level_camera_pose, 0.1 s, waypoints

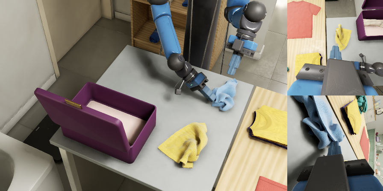R 294 1182 1066, 72 56 -41, 31 -79 -53, 2. L 313 916 954, -32 77 -55, -79 11 61, 0. Base. Camera 1225, 0 74 67, 100 0 0
R574795516572556459531421447002 L578729488468577445421511561000 B500500500

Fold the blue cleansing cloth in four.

R573795517571556458531421446003
